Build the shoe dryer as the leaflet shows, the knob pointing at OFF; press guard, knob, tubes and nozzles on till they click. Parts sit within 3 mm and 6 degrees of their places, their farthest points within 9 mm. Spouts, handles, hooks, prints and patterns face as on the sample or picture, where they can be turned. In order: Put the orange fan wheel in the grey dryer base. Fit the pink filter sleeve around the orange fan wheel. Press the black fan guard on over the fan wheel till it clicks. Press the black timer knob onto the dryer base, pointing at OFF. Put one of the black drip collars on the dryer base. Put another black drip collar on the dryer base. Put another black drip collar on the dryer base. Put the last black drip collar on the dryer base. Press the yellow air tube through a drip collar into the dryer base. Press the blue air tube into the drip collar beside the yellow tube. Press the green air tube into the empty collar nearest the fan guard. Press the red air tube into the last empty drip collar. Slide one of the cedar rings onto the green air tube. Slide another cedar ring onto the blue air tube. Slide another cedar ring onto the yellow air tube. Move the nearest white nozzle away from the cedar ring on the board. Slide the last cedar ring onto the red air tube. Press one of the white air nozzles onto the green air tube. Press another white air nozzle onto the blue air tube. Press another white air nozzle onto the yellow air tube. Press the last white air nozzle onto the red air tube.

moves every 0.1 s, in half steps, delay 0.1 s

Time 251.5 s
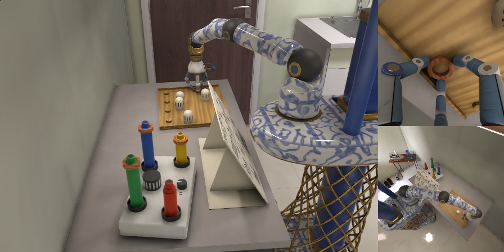C530 R503681651499600500417499444046t500470647i527516646m473515647e542591585

Rt500502499i498498499m503498499
Rt500506498i492495497m508495497
Rt500510496i487492495m513491494
Rt500512496i486492495m514491494
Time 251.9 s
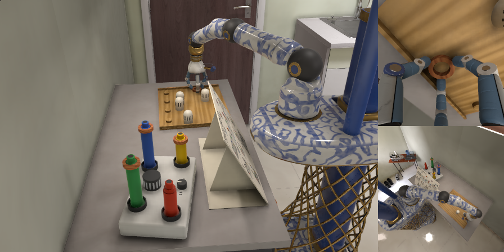C530 R503681651499600500417499444043t500471647i526515647m475515647e542591585

R500492500i486493495
R500478500i487493495
R500456489
R498434475t500511496
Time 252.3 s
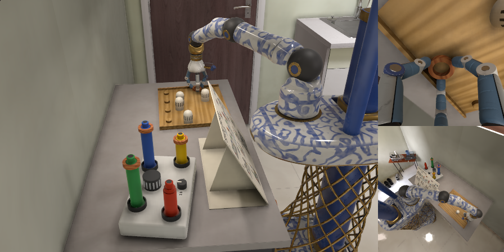C530 R502679651499600500417499444041t500472647i525515646m475514646e542589585

R495422457500498500500e488410460
R493424436
R492430417499496498500
R493438408499496498500
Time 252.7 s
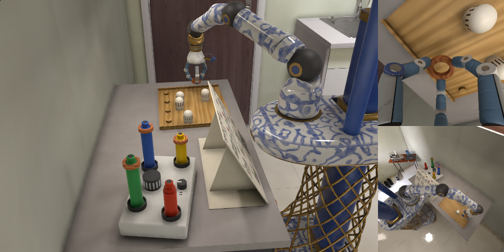C530 R502664643499600500418499443041t500472647i525515646m475515646e540571577

R492448402497494499500
R491456398497492499500
R490460396499492498500
R489464394499492498500
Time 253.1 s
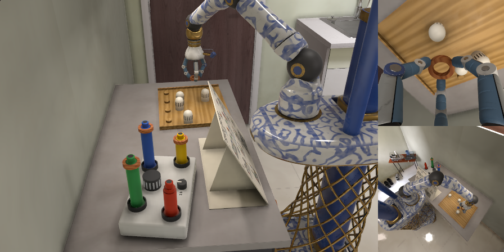C530 R500653623499600500420499440041t500472647i525515646m475515646e541552563

R489468394497490499500
R489472392497490499500
R489474392497490499500
R490476390499490498500
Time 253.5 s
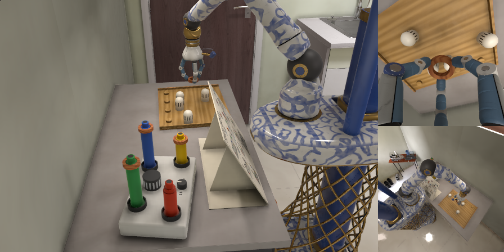C530 R498646600499600500424500435041t500472647i525515646m475515646e544539548

R491478392499490498500e518466439
R489480392497490499500e520470442
R489482392497490499500
R491482392498490501500
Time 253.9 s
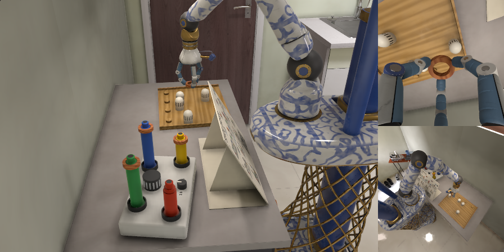C530 R496641577500600500429500429041t500472647i525515646m475515646e549532535

R491482392500492500500
R489484392499492498500
R489486392497490499500
R489486392497490499500
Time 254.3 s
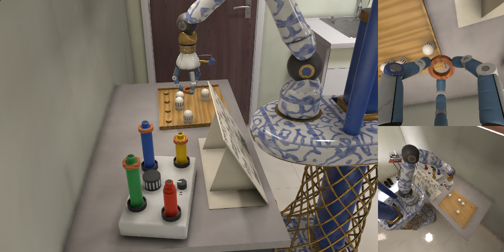C530 R494638554500600500434500425041t500472647i525515646m475515646e554527526

R491486392498490501500
R490488390500490500500
R490488390500490500500
R489490392497490499500
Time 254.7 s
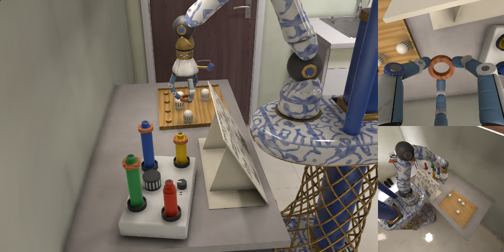C530 R492635530500600500440500420041t500472647i525515646m475515646e558525519

R491490392497490499500
R491490392498492501500
R491490392498492501500
R491490392498490501500
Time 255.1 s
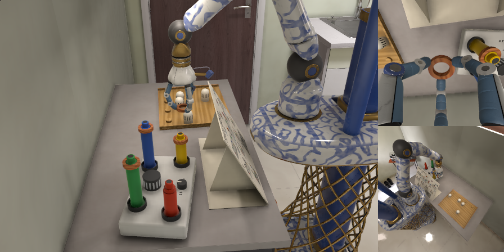C530 R491633507500600500445500416041t500472647i525515646m475515646e558525512

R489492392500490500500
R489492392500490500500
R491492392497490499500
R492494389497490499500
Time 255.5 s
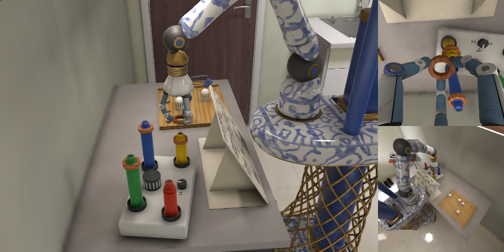C530 R489631484500600501452501412041t500472647i525515646m475515646e556527505

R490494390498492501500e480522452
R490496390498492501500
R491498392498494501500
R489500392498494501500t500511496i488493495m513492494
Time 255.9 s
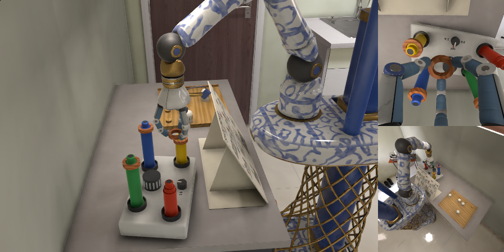C530 R487629460501600500457500409038t500473646i523514646m477514646e551532496

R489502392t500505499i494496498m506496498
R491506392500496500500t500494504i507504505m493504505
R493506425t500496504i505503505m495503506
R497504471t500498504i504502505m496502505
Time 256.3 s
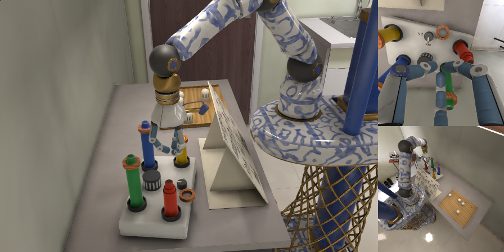C530 R485630437501600500461501408013t500484643i512507642m489506642e545541484

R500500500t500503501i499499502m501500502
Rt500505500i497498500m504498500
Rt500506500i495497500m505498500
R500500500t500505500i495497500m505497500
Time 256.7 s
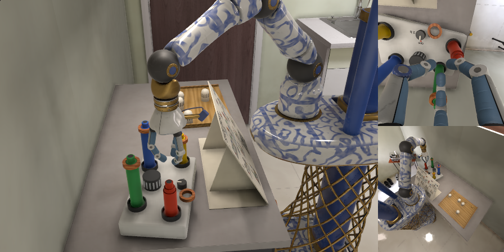C530 R485631433501600500461501408019t500483647i516509647m485509647e544542482

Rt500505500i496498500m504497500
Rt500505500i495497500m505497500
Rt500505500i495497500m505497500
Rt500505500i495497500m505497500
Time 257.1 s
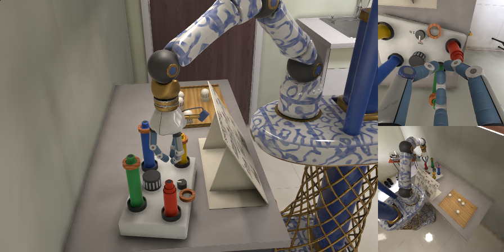C530 R485631433501600500461500408008t500489647i511506647m490505647e544542482

R500498500t500497500i501501500m497502500
R501488502t500490499i508505499m491505499
R503482503500502500500t500485499i513507499m487508499
R510500509500508500500t500482500i516509500m484509500
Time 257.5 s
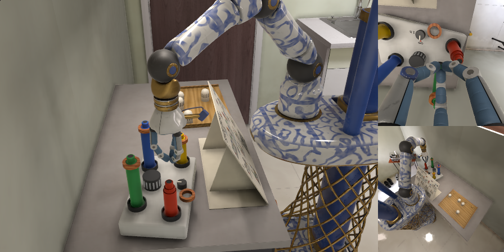C530 R485630433501600500461500408007t500488647i510506647m490505647e545542482

R515528511500516500500t500482500i517510500m483510500
R517548510500526500500t500486500i513508500m486508500
R517556510500532500500
R517558510500534500500
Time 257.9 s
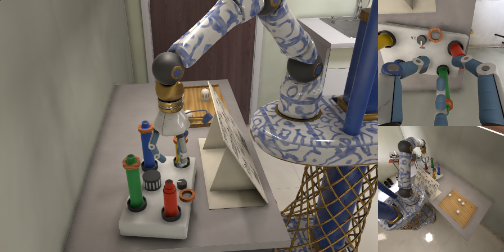C530 R487634435501600500451500413048t500467646i527516646m473516646e546541482

R515560511500536500500
R513560512500536500500
R513562512500534500500
R515566511500524500500
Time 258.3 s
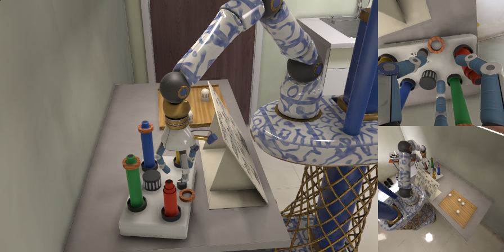C530 R491647437501600500430501429057t500464646i531518646m468518646e546543480

R515566511499514503500
R512552508
R509532505
R503516503
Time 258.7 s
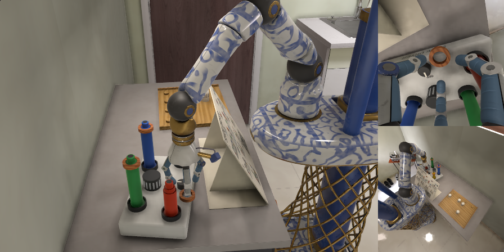C530 R493660440500600500421500438057t500464646i531518646m468518646e544546477

hold
R500500500
hold
R500502500
R500514500499500498500
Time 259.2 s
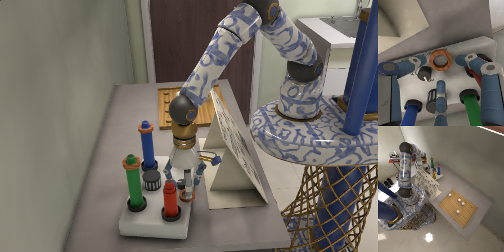C530 R494663440500600500422500438057t500464646i531518646m468518646e543546477

R500526500
R499528498
R500522500
R501512502
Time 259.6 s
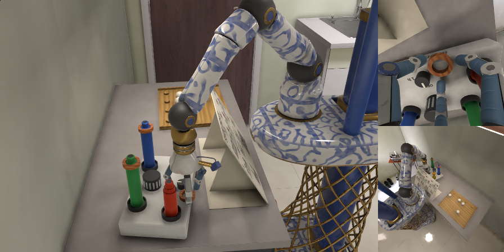C530 R494668440501600499421501438057t500464646i531518646m468518646e542549476

hold
R500500500
hold
Rt500502500i498499500m502499500
Rt500504500i496498500m504498500
Rt500505500
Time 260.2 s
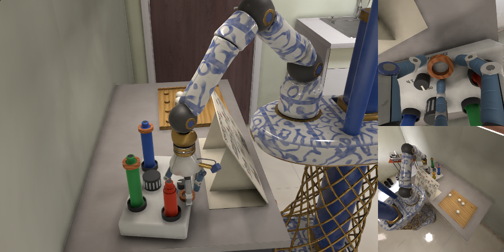C530 R494669440501600499421500438055t500465646i531518646m469518646e541550475

Rt500504500i496498500m504498500
Rt500504500i497498500m504498500
Rt500504500i497498500m504498500
Rt500504500i497498500m504498500
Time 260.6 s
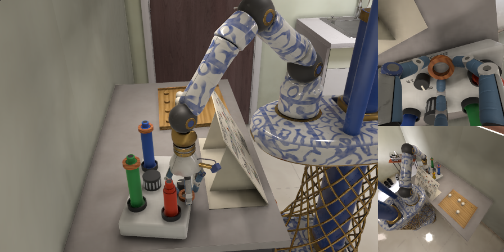C530 R494669440501600499421500438045t500470646i526516646m473516646e541550475

Rt500501499m502498499
Rt500506498i492495497m508495497
Rt500511496i485491494m514491494
R500498500t500513495i484491493m516491493
R500484500
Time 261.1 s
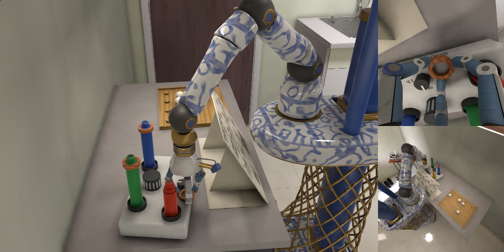C530 R494669440501600499421500438042t500471646i525514646m475515646e541550475

R500466500t500512496
R500440500
R500420500
R500402500
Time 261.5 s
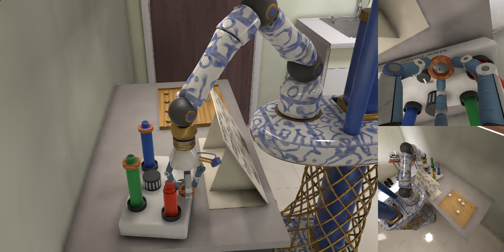C530 R494662440501600499422500438041t500472646i525514646m475514646e543546477

R500398500
R498410496502490499500
R495430493502480499500
R490448487502470499500
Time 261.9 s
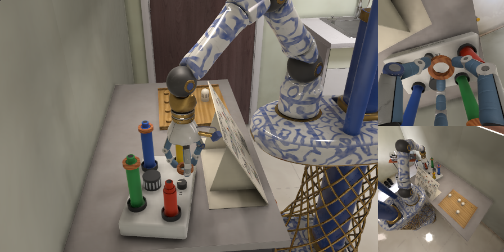C530 R494641439501600499423500436041t500472646i525514646m475514646e550538483

R487460479500464500500
R484472472500464500500
R482480466500464500500
R479490463500462500500
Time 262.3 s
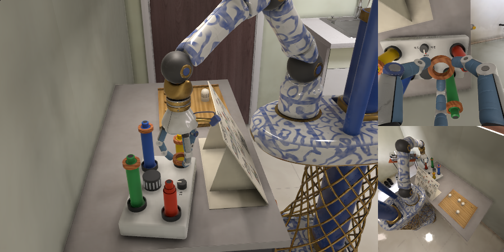C530 R491632435501600500441500419041t500472646i525514646m475514646e549538483

R476498462500462500500
R472510457500472500500
R472520453500482500500
R481528464500490500500
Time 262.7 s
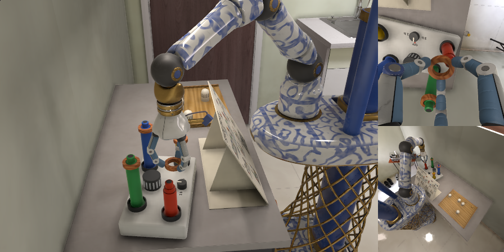C530 R486631427501600500463500407041t500472646i525514646m475514646e544545479

R491528484
R497516497
R500506500
hold
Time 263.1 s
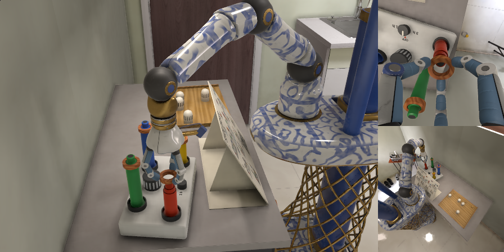C530 R484636422501600500467501405041t500472646i525514646m475514646e540551475

hold
R501506502498500501500
R501514502
R501518502
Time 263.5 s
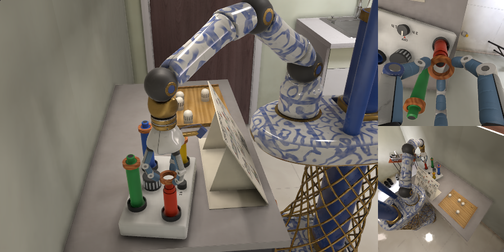C530 R484637422501600500467500405041t500472646i525514646m475514646e540550476

R501520502
R501526502
R501530502
R498528501
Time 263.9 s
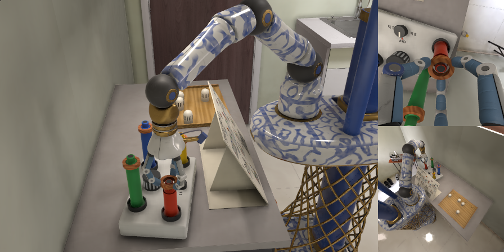C530 R484642422501600499467500405041t500472646i525514646m475514646e539552475

R500520500
hold
R500502500
hold
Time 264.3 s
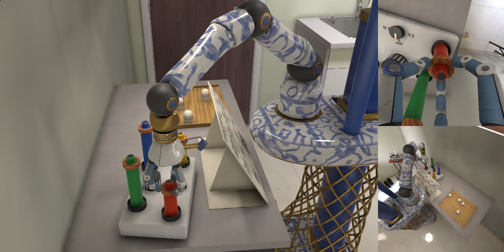C530 R484646422501600499467500405041t500472646i525514646m475514646e539553475

hold
Rt500509497i488494495m512494496
Rt500503499i496498499m504498499
Rt500499500i501500500m499500500
Rt500499500i501500500m499500500
Rt500498500i501501500m498501500
Rt500498500i502501500m498501500
Rt500495500i504502500m496502500
Rt500495500i504502500
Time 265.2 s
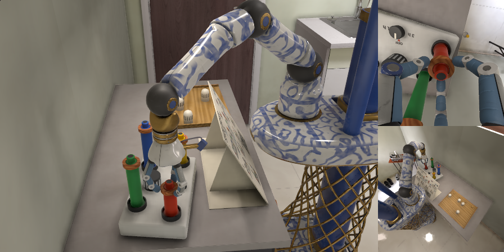C530 R484646422501600499467500405046t500469646i527516646m472516646e538553475

hold
Rm499501500
R500496500
R500484500
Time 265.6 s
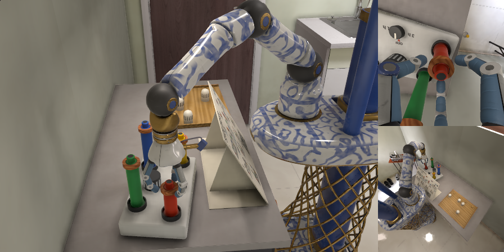C530 R484646422501600499467500405055t500465646i531517646m469517646e538553475

R502468504
R501450519e517472515
R502438538e521460526
R505438565e526446543
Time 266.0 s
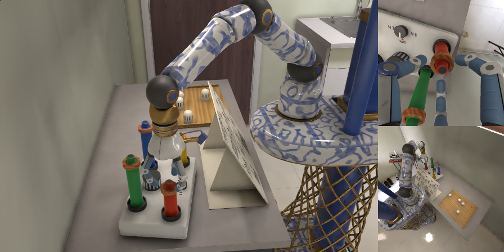C530 R484640424501600499467499405055t500465646i531518646m469518646e540550476

R507448586498502501500
R508458598
R508468605500502500500
R508478605501504502500
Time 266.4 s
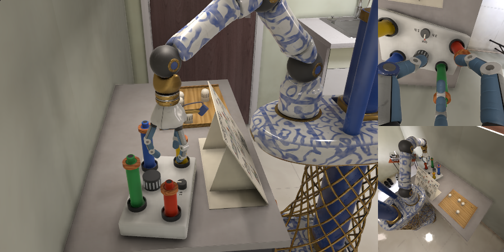C530 R485629440500600498467498406055t500465646i531518646m469518646e546538487

R509484607499504503500
R509488608499504503500
R508492609
R507496607501504502500
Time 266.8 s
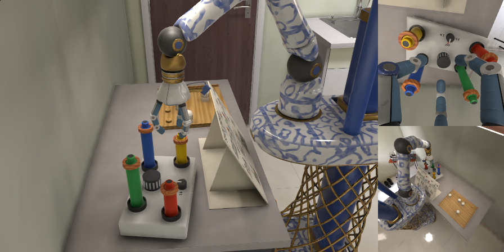C530 R486625463497600496464496407055t500465646i531518646m469518646e554529500

R508498609499504503500
R509498608499504503500
R509500608
R509502607500504500500
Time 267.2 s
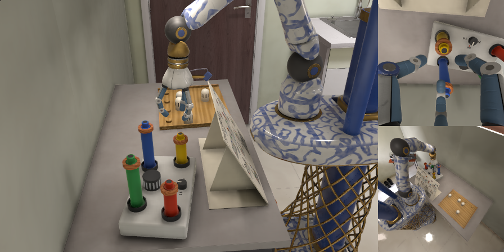C530 R488624486495600495462494408055t500465646i531518646m469518646e560524509

R507502607499504503500
R507504607499504503500
R509508608499504503500
R509512607499504503500
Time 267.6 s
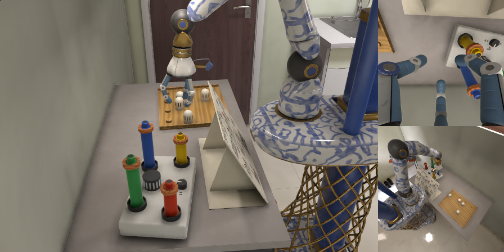C530 R489625509493600494460492409055t500465646i531518646m469518646e564522516

R509514607499504503500
R507518607501504502500
R508524605501504502500
R507530603499504503500
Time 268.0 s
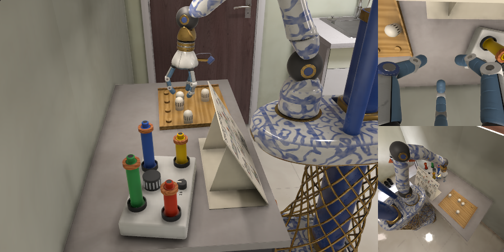C530 R490628532491599493457490410055t500465646i531518646m469518646e564523522

R508534600499504503500
R508544598499504503500
R507556592e459526538
R506570579501502502500e454532540
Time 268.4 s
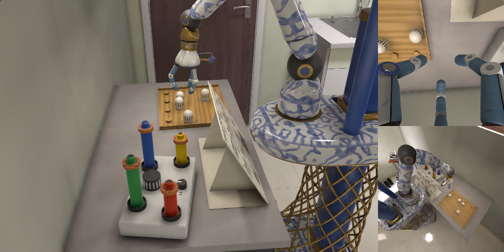C530 R492636553489599491455487412055t500465646i531518646m469518646e558526529

R506580567501502502500e452536546
R504582548
R502576527
R500560511
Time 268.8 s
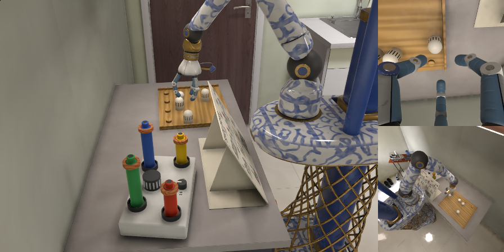C530 R493652568488599491454486412055t500464646i531518646m469518646e547533539

R501538502
R499518498
hold
R500498500
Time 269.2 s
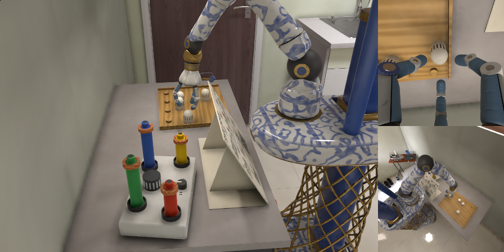C530 R493661569488599491454487412055t500464646i531518646m469518646e543538543

hold
hold
hold
R500510500i499499500m501499500
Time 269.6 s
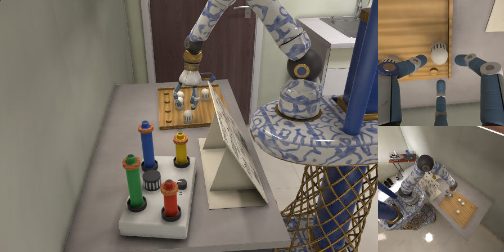C530 R493661569488599491454487412055t500464646i531518646m469518646e543538543

R498522501t500505499i493496498m507496498
R498538501t500501500i499499500m502499500
R500548500t500506499i493496498m507496498
R500546500t500499501i502502501m498501501
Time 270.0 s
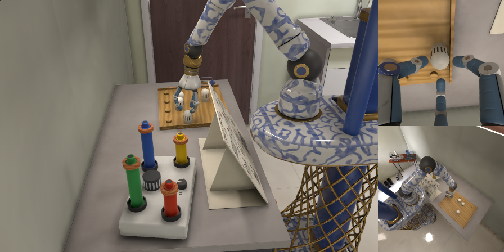C530 R493667570488599491454487412048t500467646i527515646m473516646e541540545

R500538500
R502528499
R502518499
R500508500
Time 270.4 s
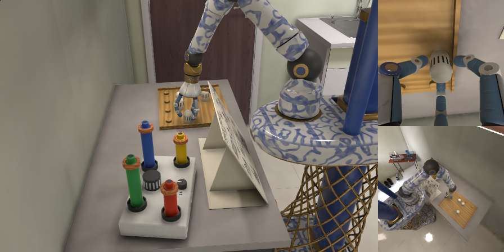C530 R493675569488599491454487412050t500467647i529517646m472516646e537545548

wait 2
Rt500503500i498499500m502499500
Rt500505500i496497500m504498500
Rt500505500
Rt500505500i496498500m504498500
